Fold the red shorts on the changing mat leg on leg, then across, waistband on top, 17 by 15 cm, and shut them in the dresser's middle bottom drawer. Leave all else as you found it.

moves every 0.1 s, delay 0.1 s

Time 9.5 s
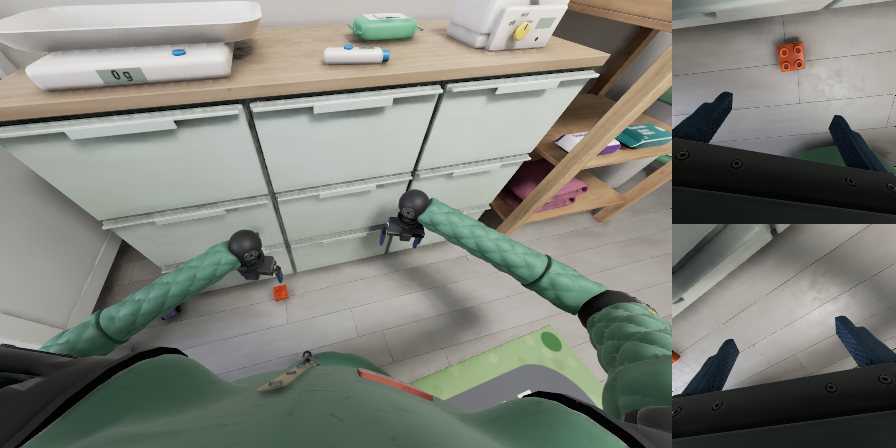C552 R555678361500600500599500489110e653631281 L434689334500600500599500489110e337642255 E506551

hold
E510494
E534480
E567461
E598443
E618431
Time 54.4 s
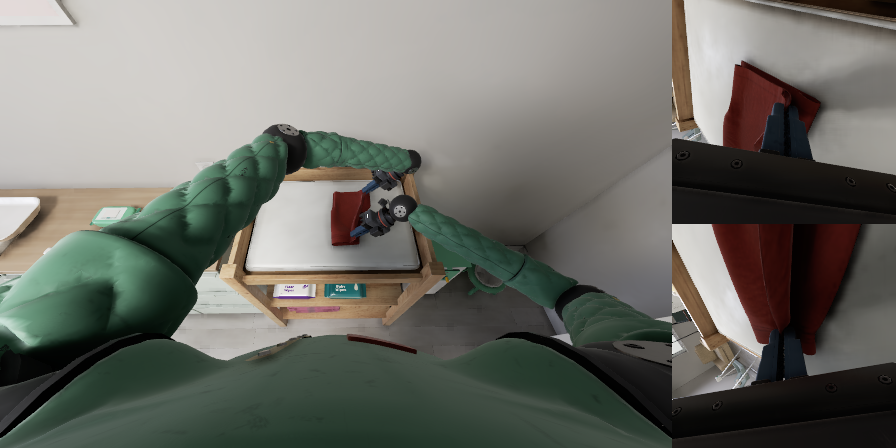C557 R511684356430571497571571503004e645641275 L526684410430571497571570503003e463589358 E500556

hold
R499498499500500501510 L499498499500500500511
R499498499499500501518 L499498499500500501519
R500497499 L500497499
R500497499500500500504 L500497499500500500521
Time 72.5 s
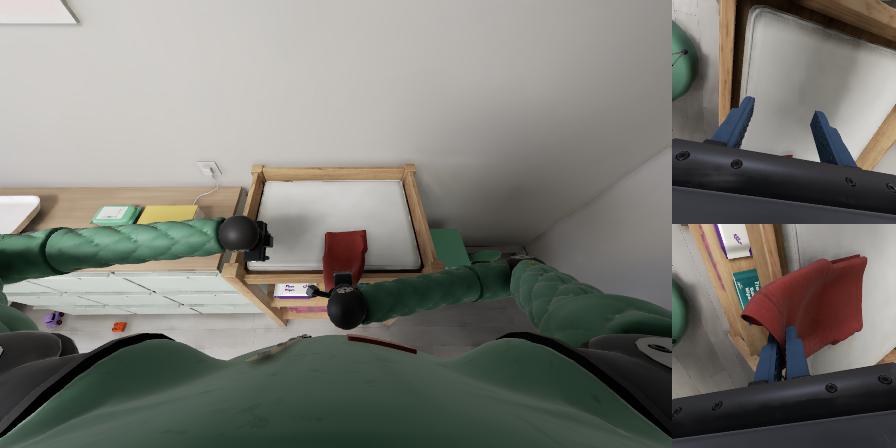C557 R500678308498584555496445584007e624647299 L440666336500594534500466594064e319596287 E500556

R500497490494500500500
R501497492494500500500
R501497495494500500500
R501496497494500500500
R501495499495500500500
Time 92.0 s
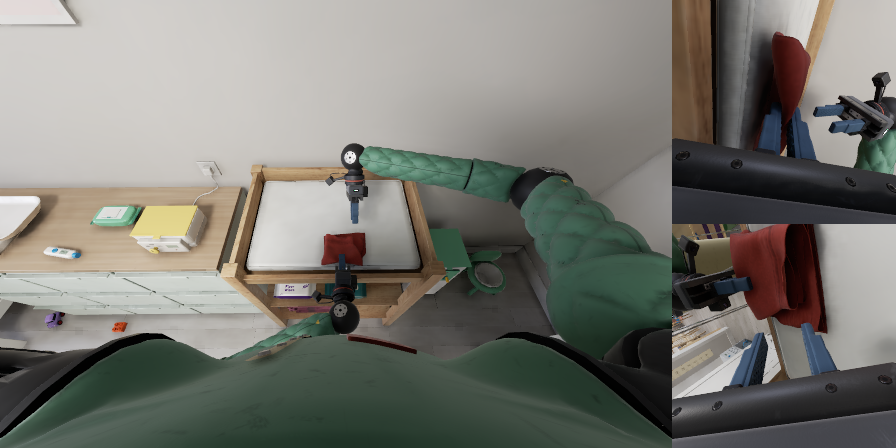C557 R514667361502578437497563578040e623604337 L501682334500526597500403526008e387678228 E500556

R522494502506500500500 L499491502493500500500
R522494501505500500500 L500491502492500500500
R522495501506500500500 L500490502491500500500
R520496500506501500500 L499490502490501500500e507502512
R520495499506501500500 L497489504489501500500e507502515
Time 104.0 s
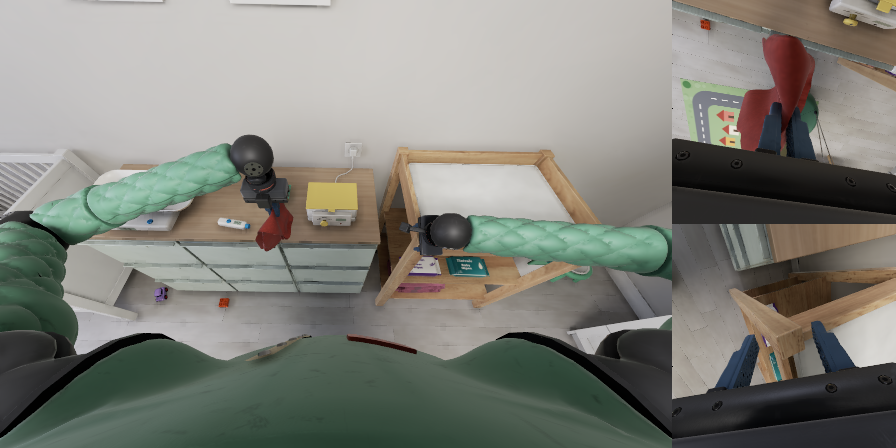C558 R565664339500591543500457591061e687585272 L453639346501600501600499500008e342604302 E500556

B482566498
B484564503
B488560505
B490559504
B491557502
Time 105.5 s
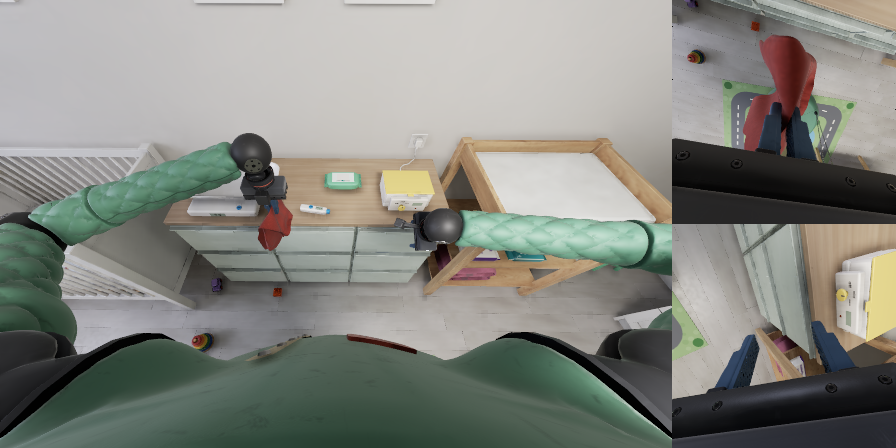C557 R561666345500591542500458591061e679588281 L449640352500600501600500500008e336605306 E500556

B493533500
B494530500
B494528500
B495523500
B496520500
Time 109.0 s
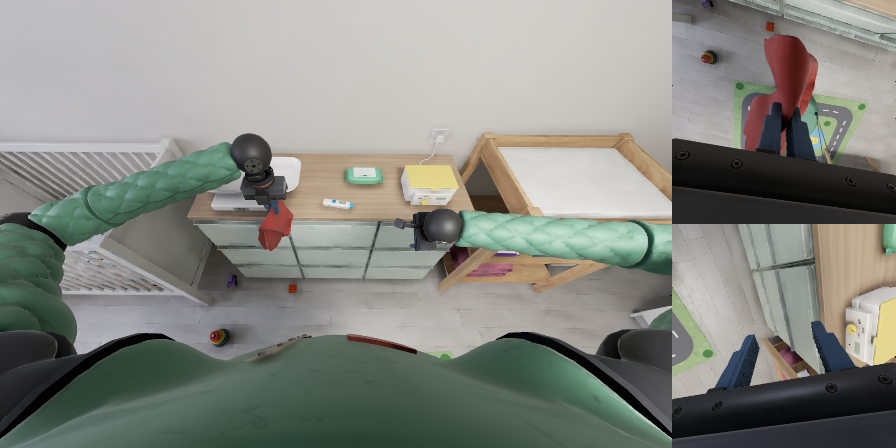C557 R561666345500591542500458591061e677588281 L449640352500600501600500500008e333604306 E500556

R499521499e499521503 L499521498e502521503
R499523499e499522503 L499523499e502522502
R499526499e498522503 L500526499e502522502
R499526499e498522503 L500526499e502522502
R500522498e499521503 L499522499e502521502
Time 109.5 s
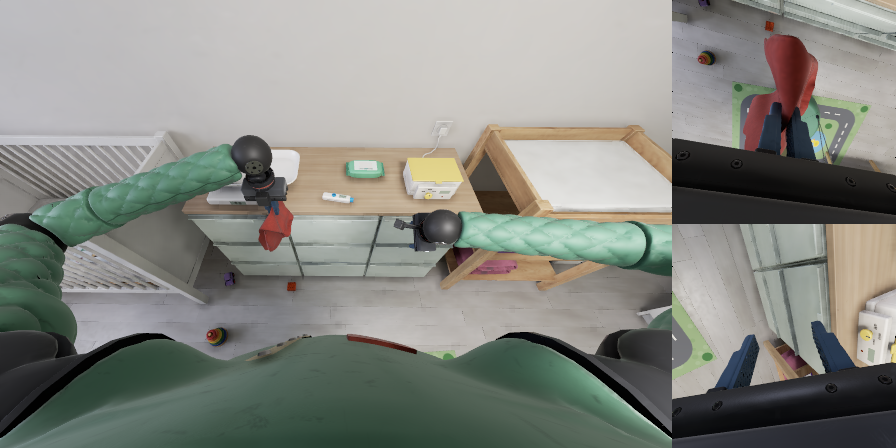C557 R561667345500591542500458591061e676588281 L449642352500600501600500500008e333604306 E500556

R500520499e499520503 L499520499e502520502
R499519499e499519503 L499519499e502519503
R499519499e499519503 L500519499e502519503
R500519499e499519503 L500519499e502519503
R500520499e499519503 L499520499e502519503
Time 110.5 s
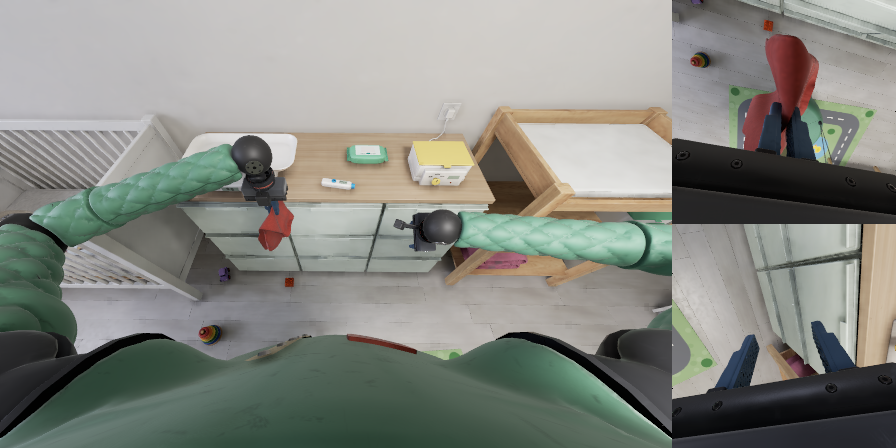C557 R561667345500591542500458591061e676588281 L449642352500600501600500500008e333604306 E500556

R500520499e499520503 L499520499e501520502
R499521499e499520503 L500521499e502520503
R499522499e499520503 L500521499e502520503
R500521499e499520502 L499521499e502520502
R500520499e499520502 L499520499e501520502
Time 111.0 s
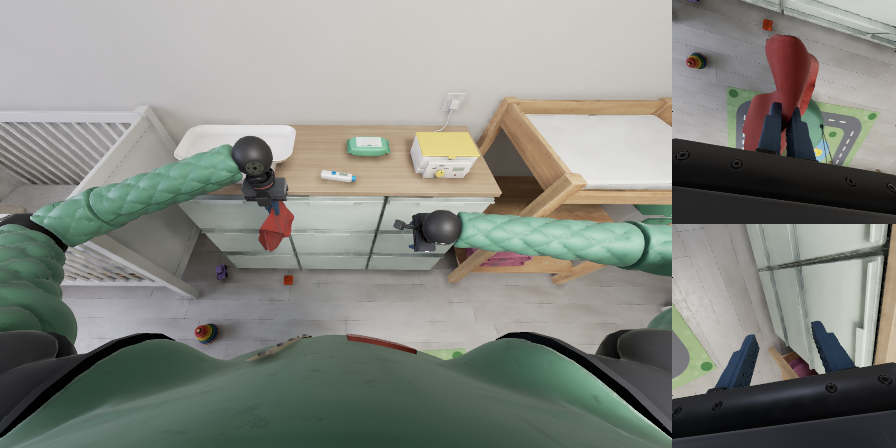C557 R561668345500591542500458591061e676588281 L449642352500600501600500500008e333604306 E500556

R499520499e499520503 L499520499e502520503
R499521499e499520503 L500521499e502520503
R500521499e499520502 L500521499e502520502
R500519499e499519502 L500519499e502519502
R500517499e499518503 L499518499e501518503
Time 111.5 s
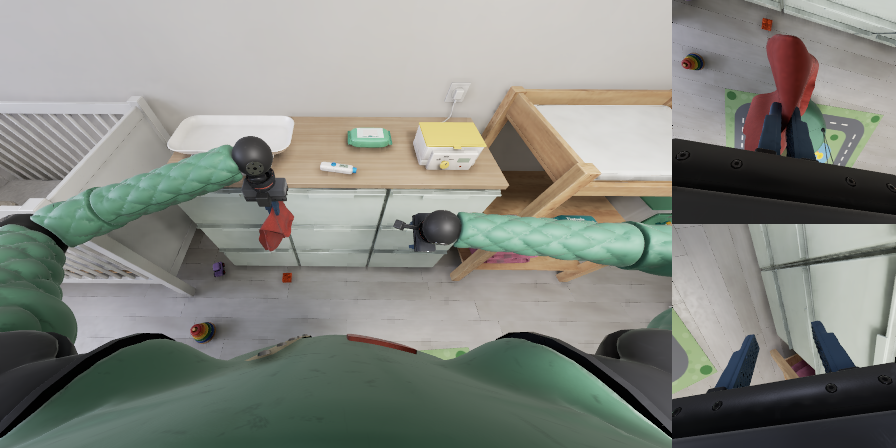C557 R561668345500591542500458591061e676588281 L449642352500600501600500500008e333604306 E500556

R499520499e499520503 L499520499e501520503
R499523499e499522503 L499522499e502522502
R500523499e499521502 L500522499e502522502
R500520499e499520502 L500521499e502520503
R500520500e499520502 L500521499e501520502
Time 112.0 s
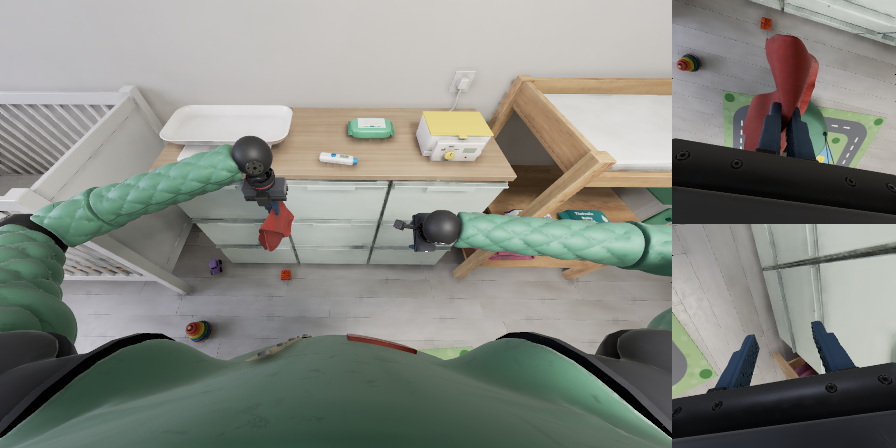C557 R561668345500591542500458591061e676588281 L449642352500600501600500500008e333604306 E500556

R499522499e499521503 L499521499e501520502
R499520499e499520503 L499520499e501520502
R500520499e499520502 L499520500e502520502
R500521499e499520502 L500521499e502520502
R500520500e499519502 L500520499e502519502
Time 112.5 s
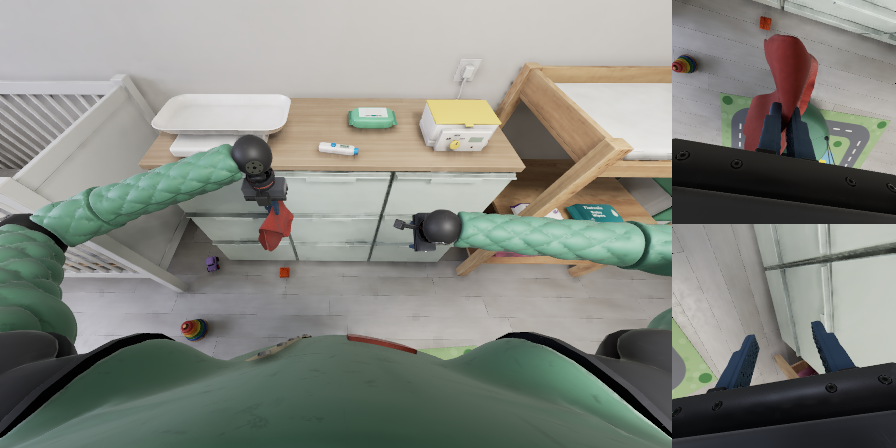C557 R561667345500591542500458591061e676589281 L449642353500600501600500500008e333605306 E500556

R499519500e499519503 L500519499e501519502
R499519499e499519503 L499519499e501519502
R500520499e499520502 L499520499e501520502
R500519499e500520502 L500519500e501520503
R500517499e500519502 L500516500e502519504
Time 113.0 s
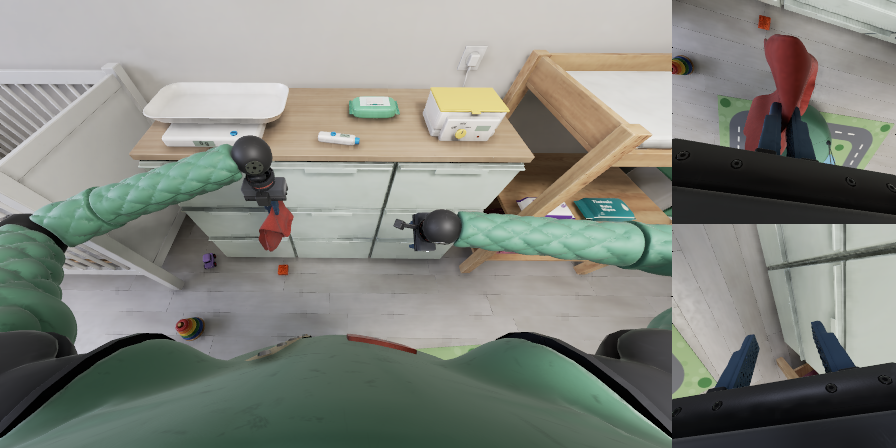C557 R561667345500591542500458591061e676588281 L449642353500600501600500500008e333604306 E500556

R500513499e500516502 L500513499e501516503
R499509500e499510502 L500510499e501511502
R499506500e499506503 L499507499e501506502
R499504499
hold
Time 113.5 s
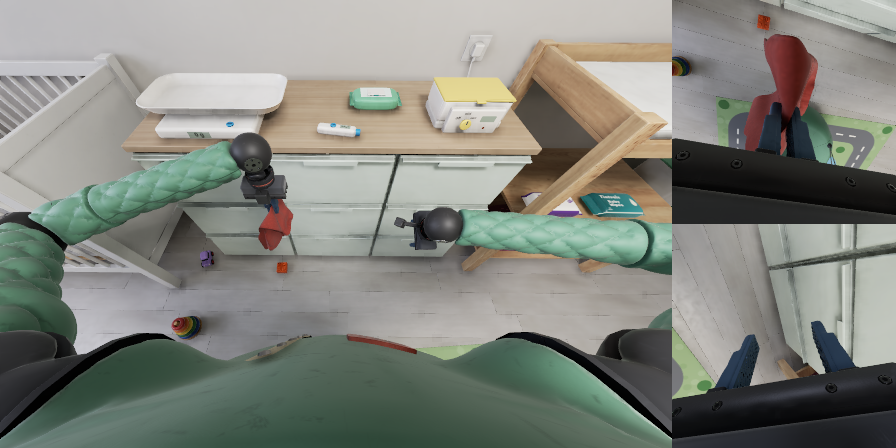C557 R561665346500591542500458591061e677588281 L449640353500600501600500500008e333604307 E500556

R500501499
hold
hold
hold
hold
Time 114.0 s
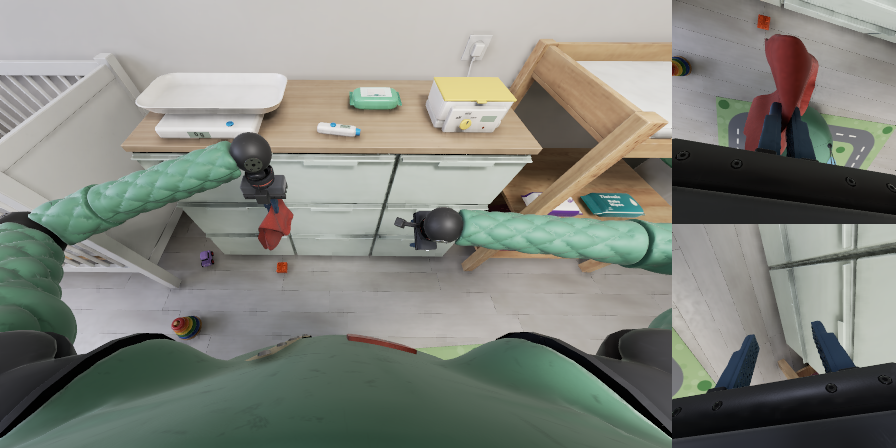C557 R561665345500591542500458591061e677588281 L449640353500600501600500500008e333604307 E500556

hold
R499504499 L500503499
R499508499e499507502 L500508499e502508502
R500513500e499513502 L500514499e501514502
R500518500e500518502 L499518500e501518502
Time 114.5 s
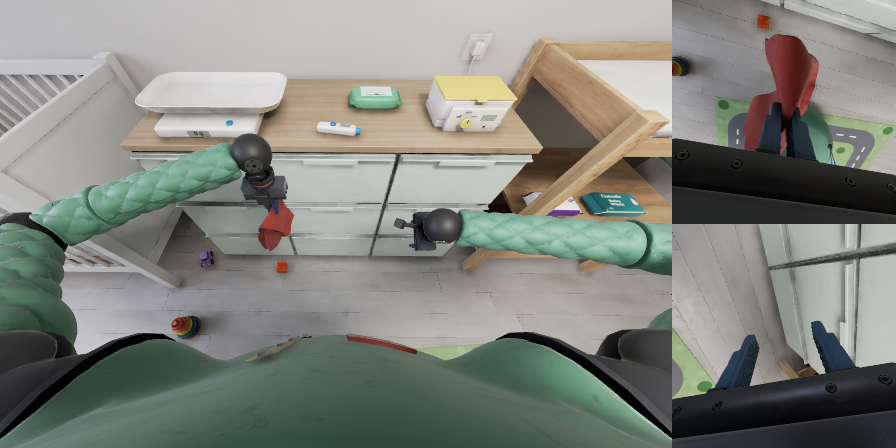C557 R561666345500591542500458591061e676588282 L449640353500600501600500500008e333604307 E500556

R500522500e499521502 L499521500e501520502
R500527499e499524502 L500526499e501523501
R500527499e499524502 L500527499e501524501
R499525499e499523502 L500525499e501523501
R499522499e499521502 L499522499e501521501
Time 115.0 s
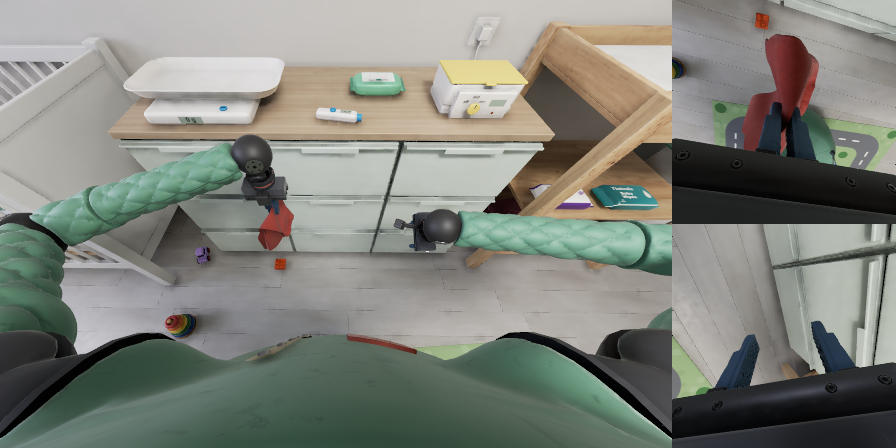C557 R561667345500591542500458591061e676588281 L449641353500600501600500500008e333604307 E500556

R500521499e499520502 L499522499e501521501
R500520500e500520502 L500520500e501521502
R500520500e499520502 L500520500e502521502
R500520499e499520502 L500520499e501520502
R500521499e499521502 L500521499e501520502
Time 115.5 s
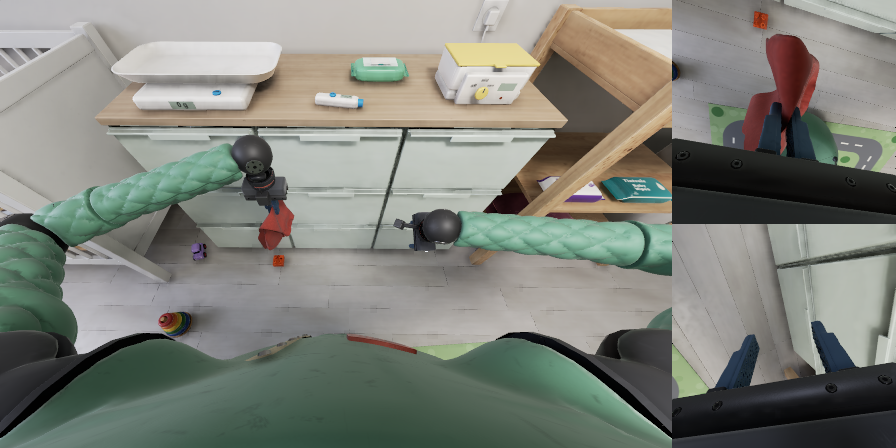C557 R561667346500591542500458591061e676588282 L449642353500600501600500500008e333604307 E500556

R500522500e499521502 L499522499e501521502
R499522500e499521502 L499522499e501521501
R499521499e499520502 L500521500e501520501
R500519499e500519501 L500519500e501519502
R500520500e500520501 L500520499e501520502
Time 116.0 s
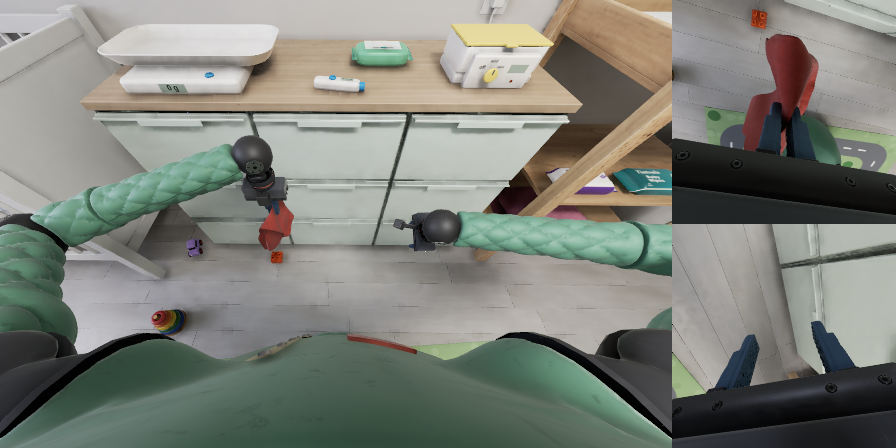C557 R561668346500591542500458591061e676588282 L449642353500600501600500500008e333604307 E500556

R500521500e500520502 L500520499e501520502
R500519500e500519502 L500520499e501520502
R500521499e500521501 L499522499e501521501
R500521499e499521501 L499521500e501521501
R499520499e499520502 L500519500e501520502
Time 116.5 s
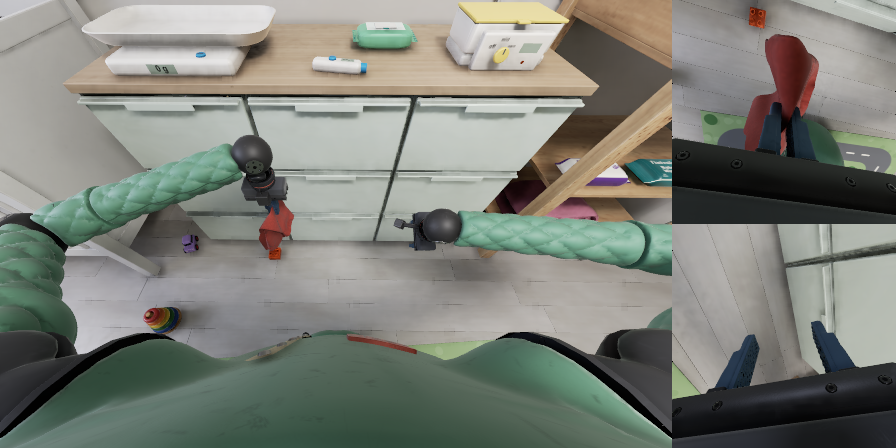C557 R561667346500591542500458591061e676588282 L449642353500600501600500500008e333604307 E500556

R499516500e500518502 L500516499e501518503
R500511500e500513502 L500511499e501514503
R500505500e500507501 L500505500
Re499501502
hold
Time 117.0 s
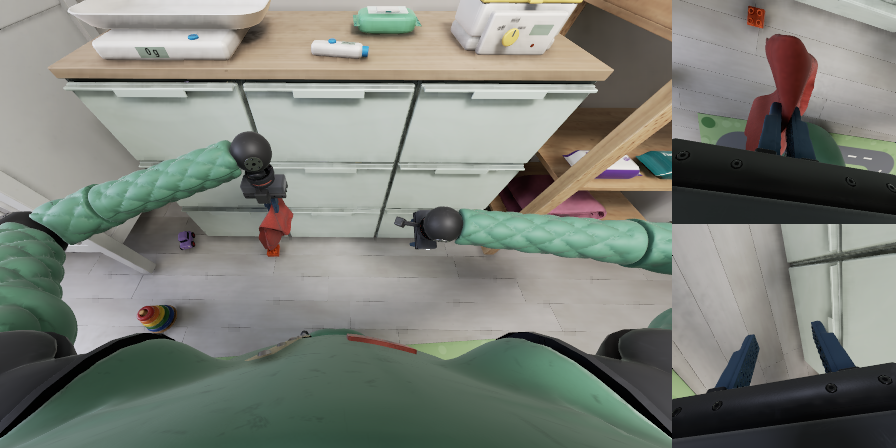C557 R561665346500591542500458591061e677588282 L449639353500600501600500500008e333604307 E500556

hold
R500502499
hold
hold
hold
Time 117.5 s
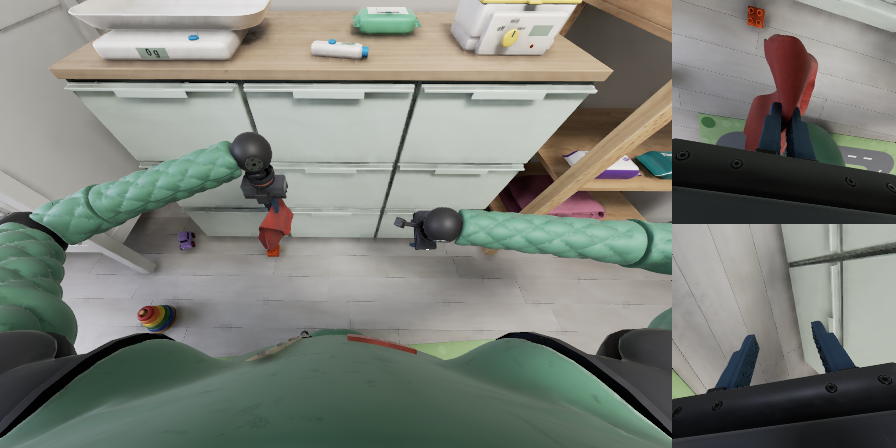C557 R561666346500591542500458591061e677588282 L449640353500600501600500500008e333605307 E500556

hold
hold
hold
hold
hold
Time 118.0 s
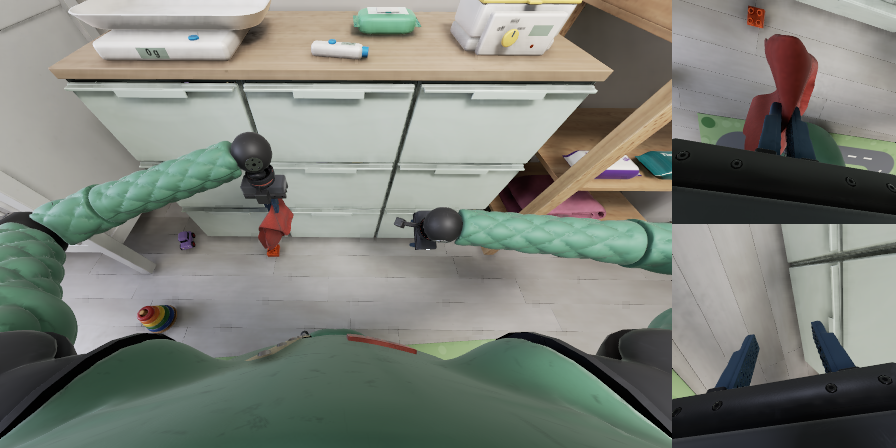C557 R561666346500591542500458591061e677588282 L449640353500600501600500500008e333605307 E500556

hold
hold
hold
hold
B499501500
B491502500
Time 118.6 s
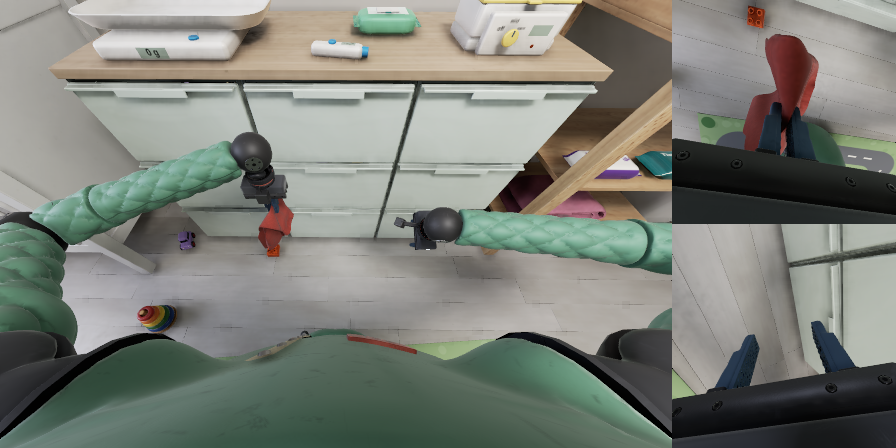C557 R561666346500591542500458591061e677588282 L449640353500600501600500500008e333605307 E500556

B476504500
B462507500
B453509499
B452509499
B459507500
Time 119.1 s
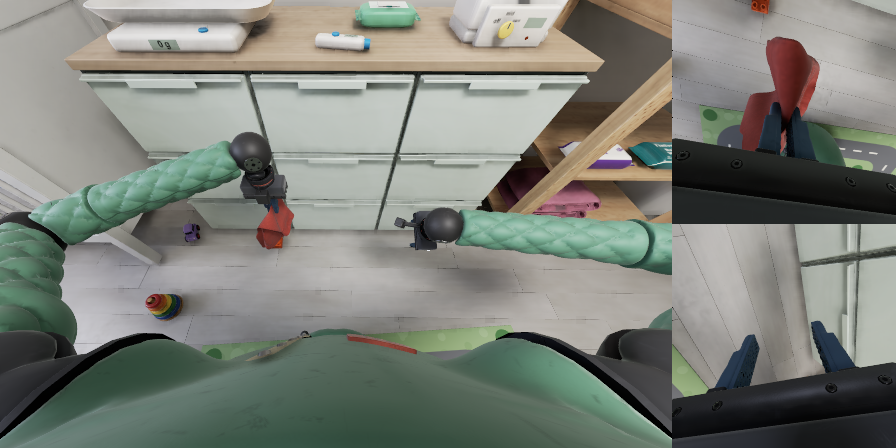C557 R561665345500590543500457590061e677588281 L449639352500600501600500500008e333604307 E500556

B472505500
B487502500
hold
hold
hold
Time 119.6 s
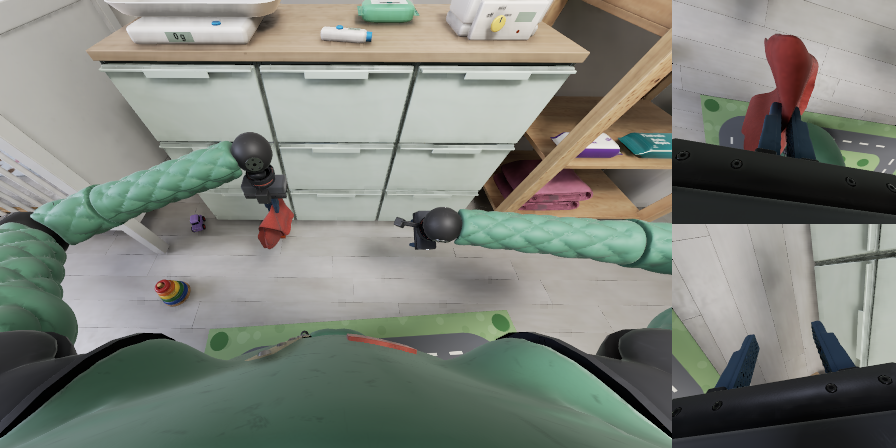C557 R561666346500591542500458591061e676589283 L449640354500600501600500500008e334605308 E500556

hold
hold
hold
hold
hold
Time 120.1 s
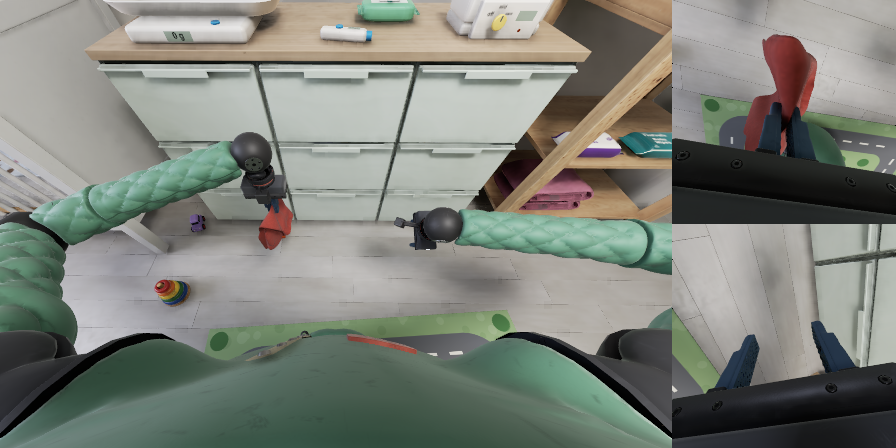C557 R561666346500591542500458591061e677588282 L449640353500600501600500500008e333605307 E500556

hold
hold
hold
hold
hold
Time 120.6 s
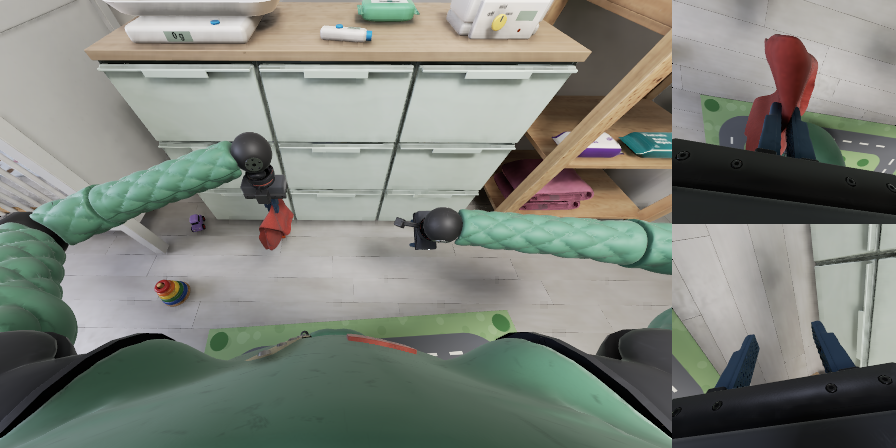C557 R561666346500591542500458591061e677588282 L449640353500600501600500500008e333605307 E500556

hold
hold
hold
hold
hold
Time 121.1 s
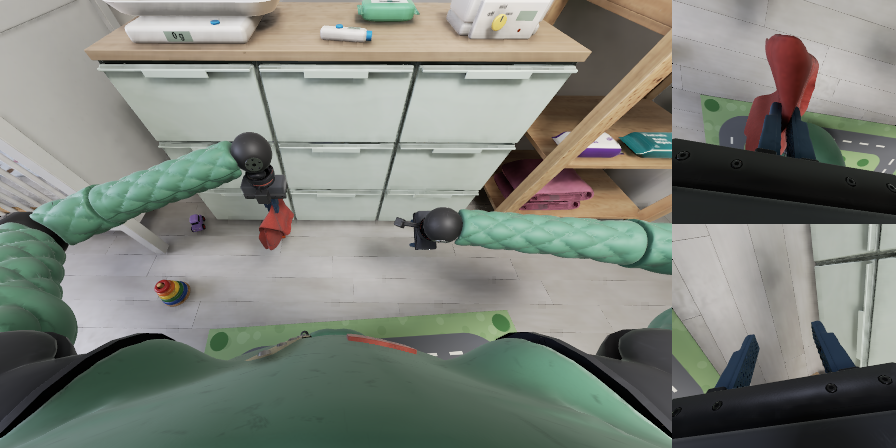C557 R561666346500591542500458591061e677588282 L449640353500600501600500500008e333605307 E500556

hold
hold
hold
hold
hold
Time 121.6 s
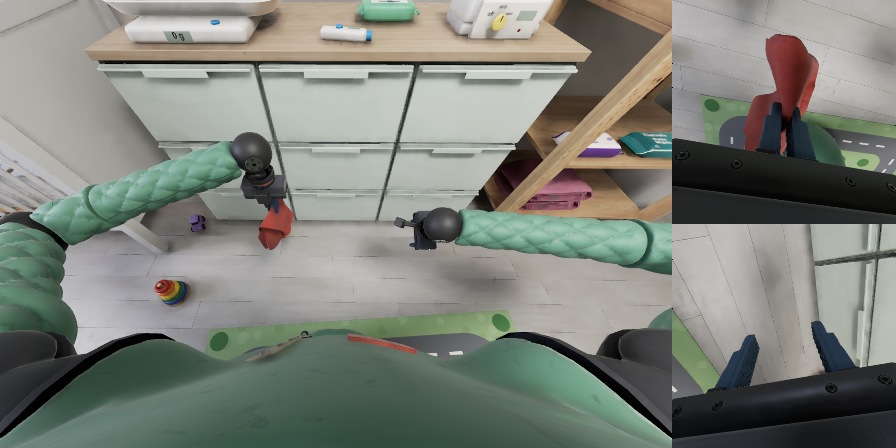C557 R561666346500591542500458591061e677588282 L449640353500600501600500500008e333605307 E500556

hold
hold
hold
R496503505502500500500
R491506510505500500500
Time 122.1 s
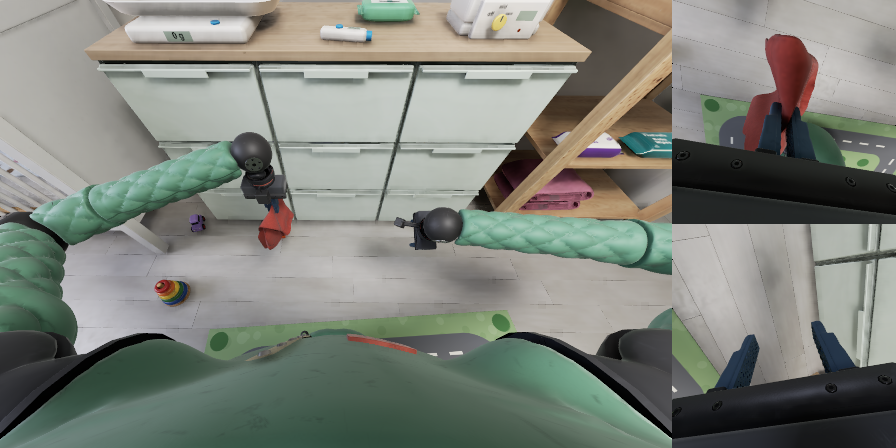C557 R561666346500591542500458591061e677588282 L449640353500600501600500500008e333605307 E500556

R488507512506500500500
R488508514507500500500
R486509516508500500500
R485510517508500500497
R484510518509500500500
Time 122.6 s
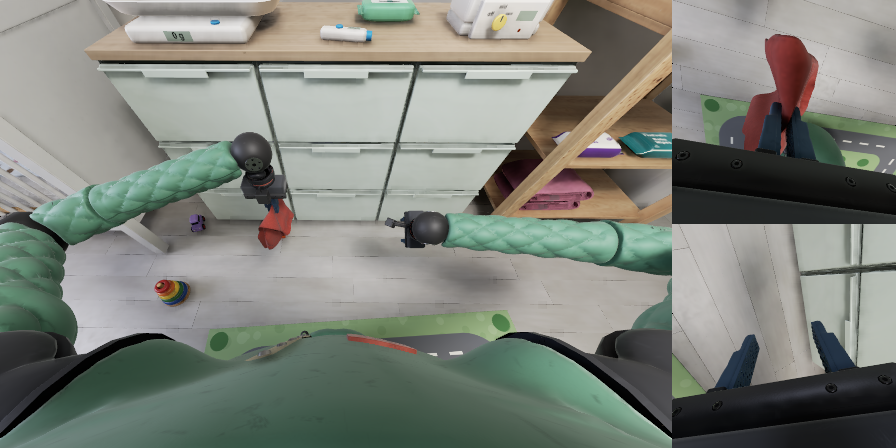C557 R555670353500585552500448585061e672595287 L449640353500600501600500500008e333605307 E500556

R483510519509500500500
R483511520509501500500
R482512521510501500500e483518516
R482512521511500500500
R481512522511500500500
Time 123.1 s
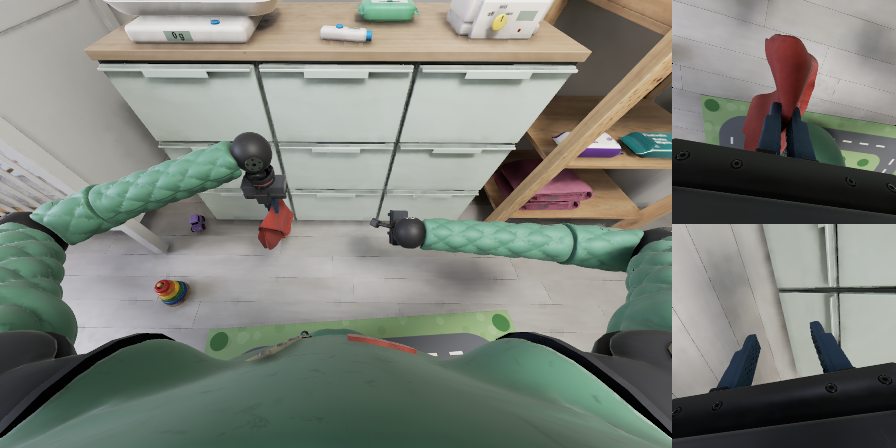C557 R546676364500575566500434575058e663606295 L449640353500600501600500500008e333605307 E500556

R480512523511500500500
R479512523511500500497
R479512523511500500500
R479512523512500500500e476519514
R480512523512500500500
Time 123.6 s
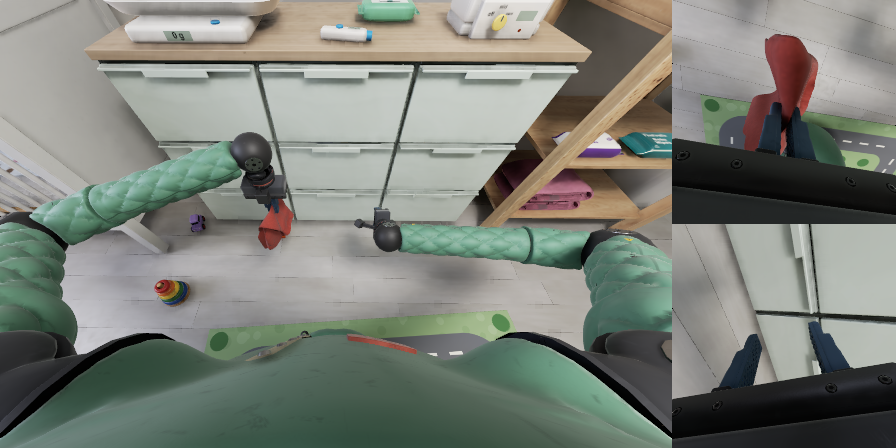C557 R535682377501560580500420560055e652618301 L449640353500600501600500500008e333605307 E500556

R479512524512500500500
R479513523511500500500
R480512522511500500500
R480512521511500500500e474517511
R481512521511500500497e474515512
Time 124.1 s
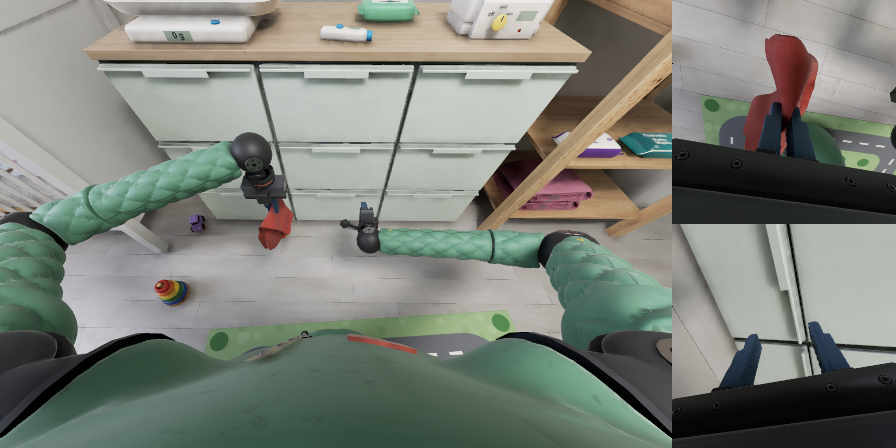C557 R524689390501542591500409542055e639629307 L449640353500600501600500500008e334605307 E500556

R481511521511500500500
R482511520510500501500
R483510519509500501500
R483510518509501500500
R484509517509501500500
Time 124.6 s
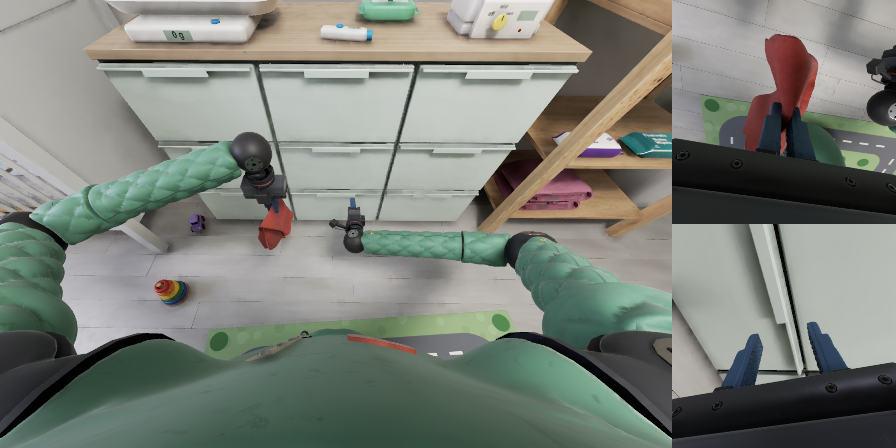C557 R514695402501523597500403523052e625637312 L449640353500600501600500500008e334605307 E500556

R485509516508500500500e476508509
R487508515507500500500e478506509
R487507514507500500500e478507507
R489507511506500500500e480507505
R491506509505500500500
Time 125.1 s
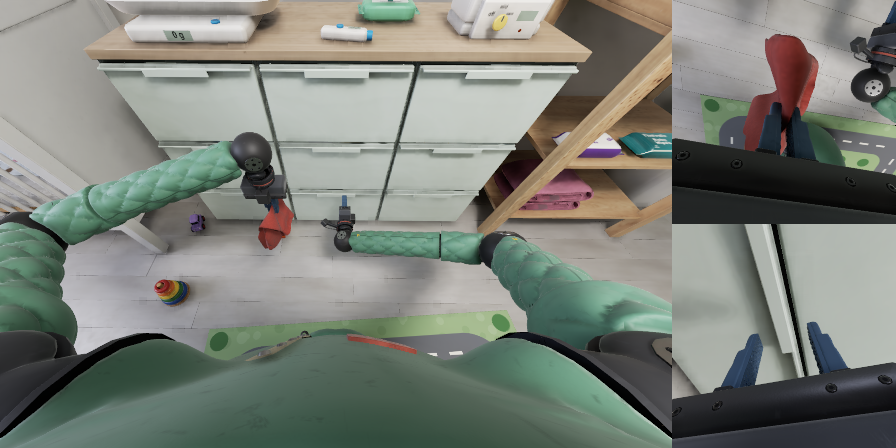C557 R506699411502508600500400508052e612643316 L449640353500600501600500500008e334605307 E500556

R495504506503500500500
hold
hold
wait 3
R501501500
R501502500
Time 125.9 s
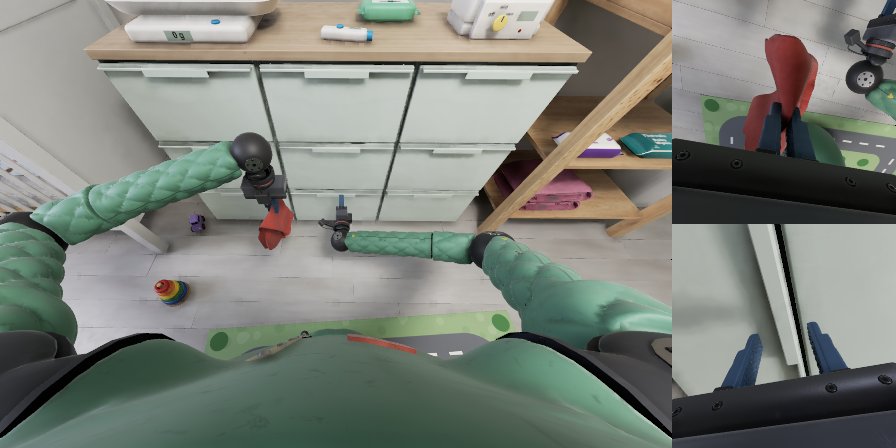C557 R504701413502504600500400504052e608644317 L449640353500600501600500500008e334605307 E500556

hold
hold
hold
R500500501501500500495
R500500504502500500500
R500500505502500500492
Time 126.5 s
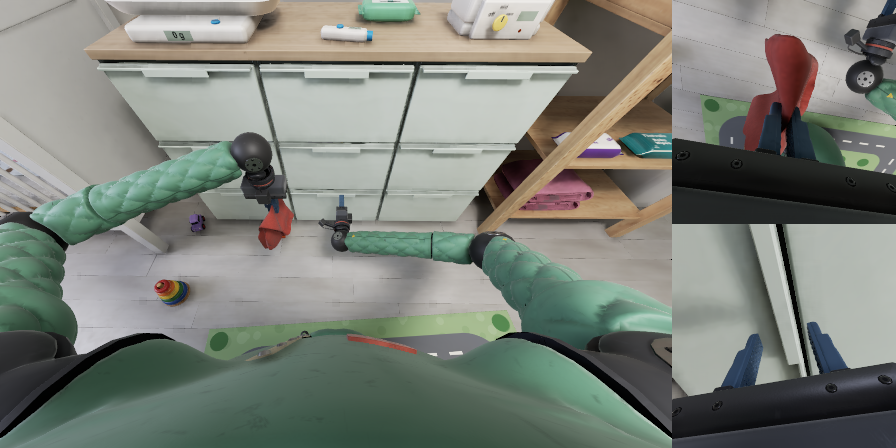C557 R504701414502503600500400503050e608645317 L449640353500600501600500500008e334605307 E500556

R500500505
R500500505501500501496
R500500506
R500500505500500500500
R500500505
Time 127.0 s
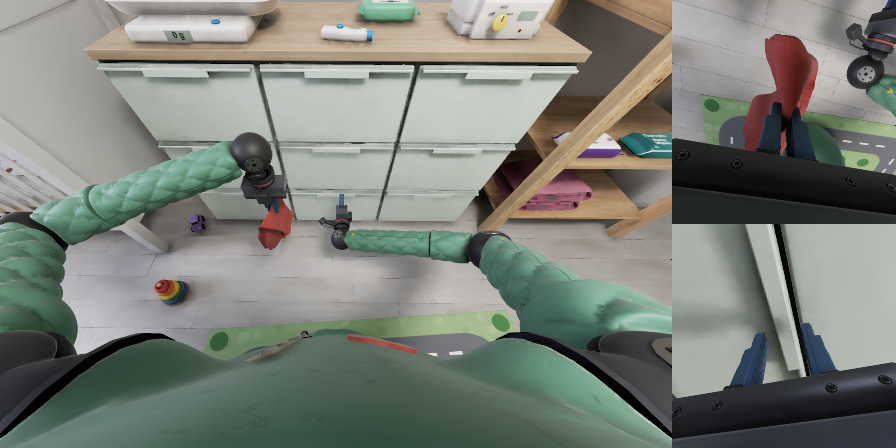C557 R504701417502501600500400501038e606645318 L449640353500600501600500500008e334605307 E500556

R500500505
R500500505
R500500506
R501500506
R501500505
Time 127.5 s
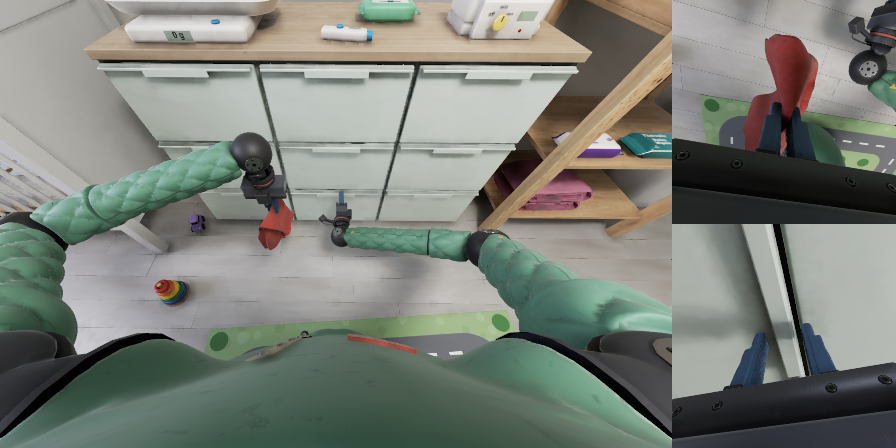C557 R504701420502501600500400501038e605644319 L449640353500600501600500500008e334605307 E500556

R501501505
R500501505e497497505
R500500505
R500500506
R501500506
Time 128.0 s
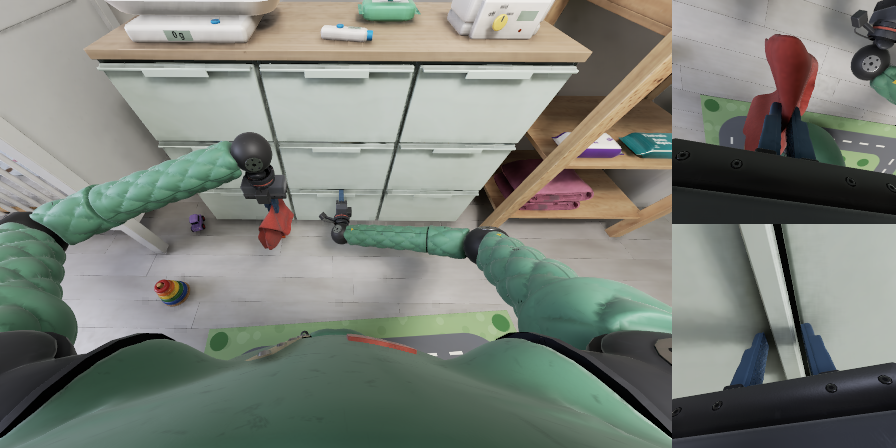C557 R504701423502501600500400501038e604643320 L449640353500600501600500500008e334605307 E500556

hold
R500500501
R500500500
hold
R500500500500500500491
R500500500
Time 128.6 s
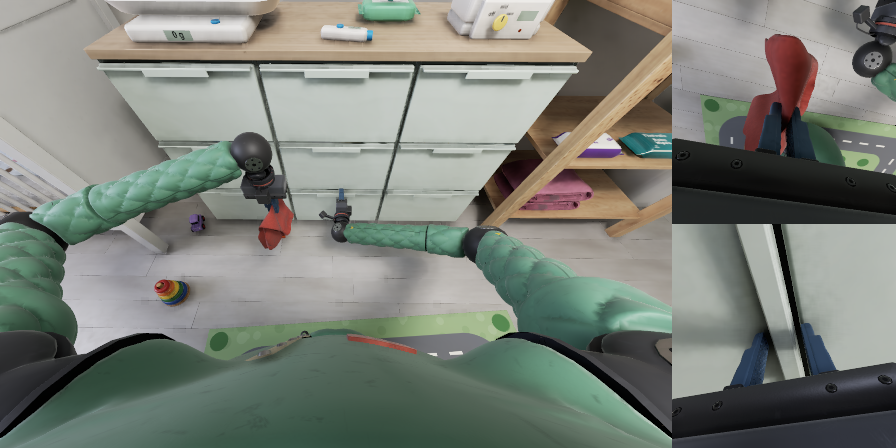C557 R504701425502501600500400501038e603643321 L449640353500600501600500500008e334605307 E500556

hold
R501500500500500500493
hold
hold
R500501499500500500477
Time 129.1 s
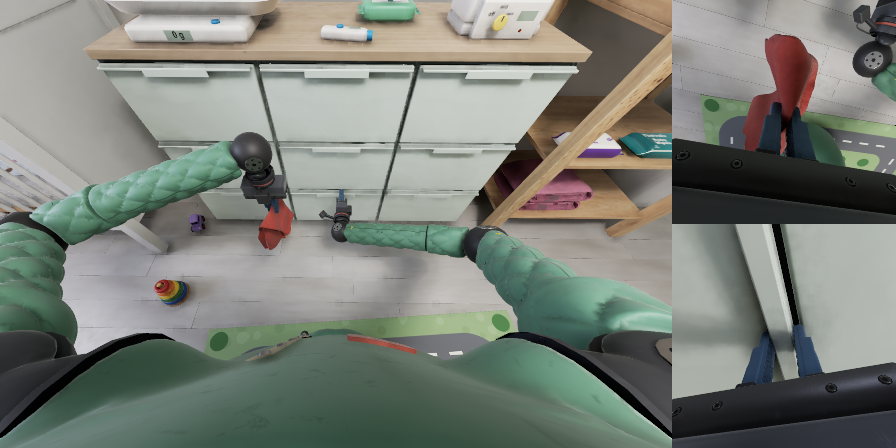C557 R504701425502501600500400501022e603643321 L449640353500600501600500500008e334605307 E500556

hold
hold
hold
hold
hold
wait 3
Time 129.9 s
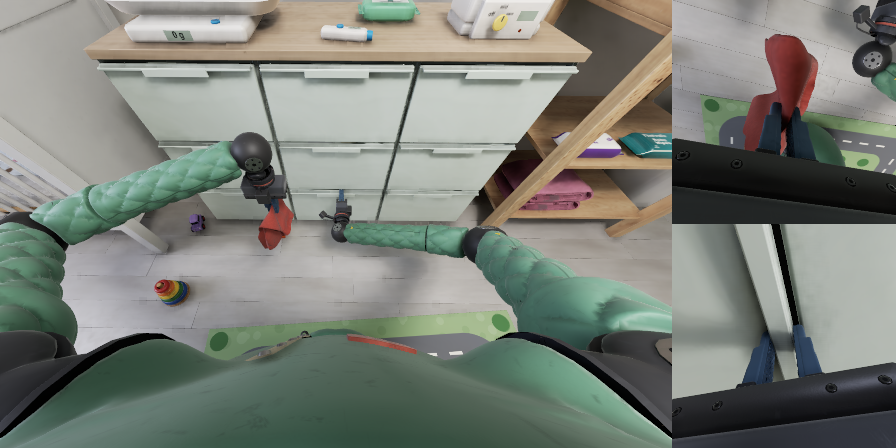C557 R504701425502500600500400500022e603643321 L449640353500600501600500500008e334605307 E500556

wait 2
R500501496
R500501492
R500501488
R500501485
R500501481
R500501479
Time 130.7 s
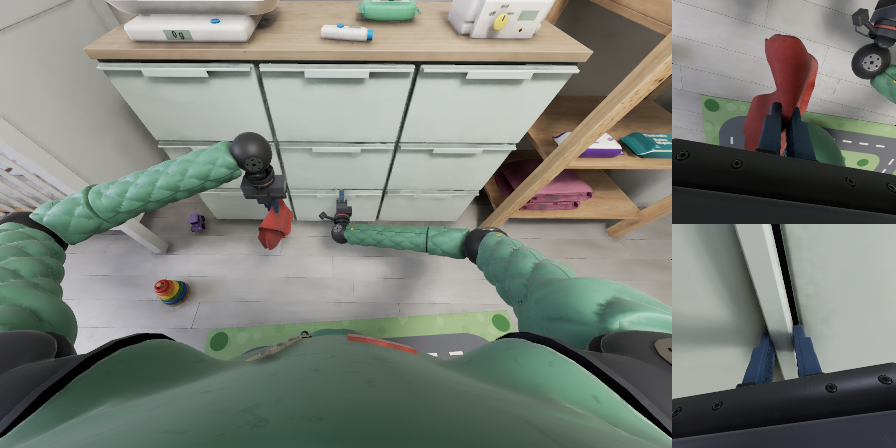C557 R504701423502500600500400500022e604643320 L449640352500600501600500500008e334604307 E500556

R500501478
R500501477
R500500476
R500500476
R500500476
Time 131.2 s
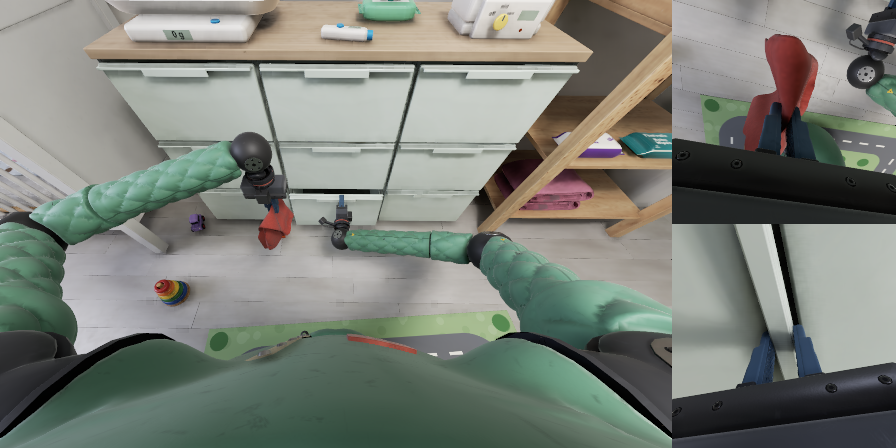C557 R504701415502500600500400500022e606645317 L449640352500600501600500500008e334604307 E500556

R500500475
R500500475
R500500474
R500500474
R500500474
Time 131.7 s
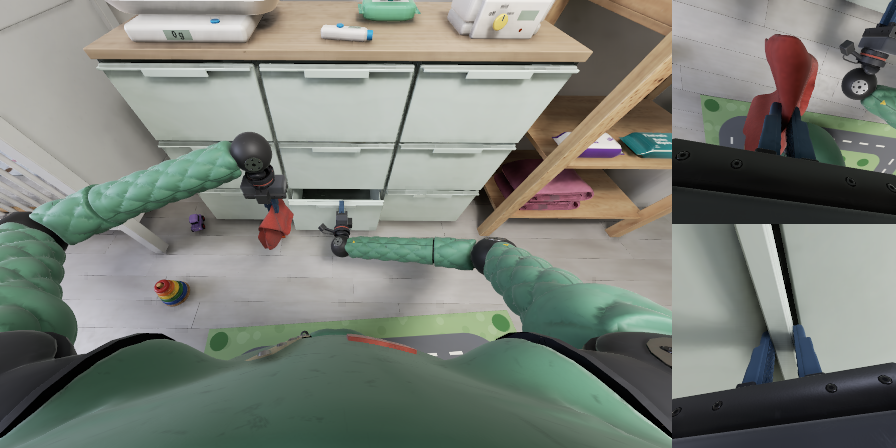C557 R504701407502501600500400501022e609647313 L449640352500600501600500500008e334604307 E500556

R500500475
R500500474
R500500473
R500500473
R500500474
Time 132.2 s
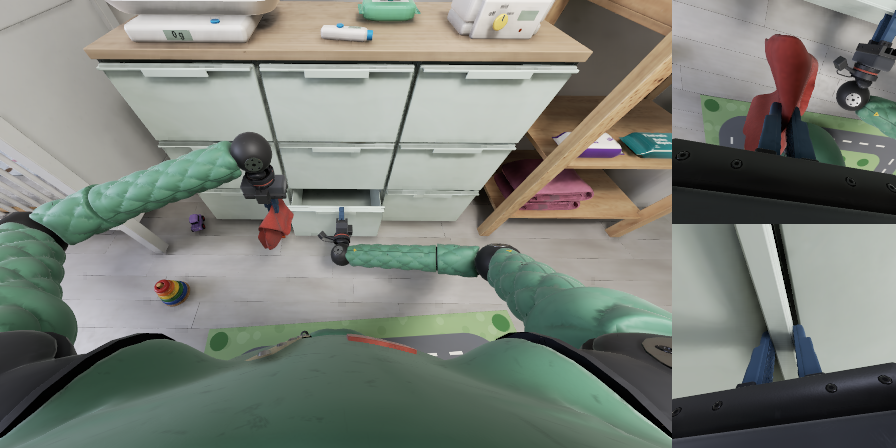C557 R503701398502500600500400500022e611649309 L449640352500600501600500500008e334604307 E500556

R501499474
R501499474
R501499475
R500499476
R500499475
